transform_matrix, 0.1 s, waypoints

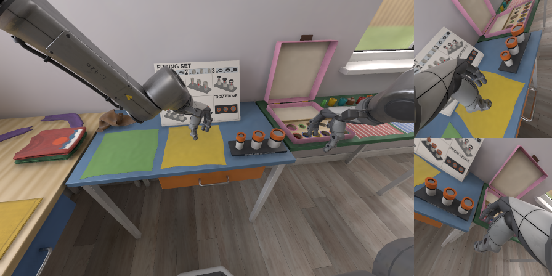R 444 -421 917, 0 0 -100, 99 -17 0, 60, tips 12 13 134, 26 89 135, 7 89 136, -11 44 71. L 562 -50 893, 0 0 -100, -77 64 0, 43, tips 14 -21 134, 25 -80 136, 7 -81 135, -11 -44 71. Base. Head -8 42. Camera 137 -14 1250, 74 -10 -67, -14 -99 0
right matrix: 0.170 0.985 -0.001 0.444 0.985 -0.170 -0.002 -0.421 -0.002 -0.001 -1.000 0.917; gripper: 0.060; thumb: 0.012 0.013 0.134; index: 0.026 0.089 0.135; middle: 0.007 0.089 0.136; ring: -0.011 0.044 0.071
left matrix: -0.640 -0.768 0.002 0.562 -0.768 0.640 0.004 -0.050 -0.004 0.001 -1.000 0.893; gripper: 0.043; thumb: 0.014 -0.021 0.134; index: 0.025 -0.080 0.136; middle: 0.007 -0.081 0.135; ring: -0.011 -0.044 0.071
base: 0.000 0.000 0.000
head: -0.139 0.731

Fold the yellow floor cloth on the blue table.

right matrix: 0.159 0.987 0.001 0.444 0.987 -0.159 0.001 -0.421 0.001 0.000 -1.000 0.917; gripper: 0.061; thumb: 0.012 0.012 0.134; ring: -0.011 0.043 0.071
left matrix: -0.645 -0.764 0.002 0.562 -0.764 0.645 0.000 -0.050 -0.001 -0.001 -1.000 0.893; gripper: 0.044; thumb: 0.013 -0.021 0.134; middle: 0.006 -0.081 0.135
base: -0.028 0.038 0.002
head: -0.136 0.730
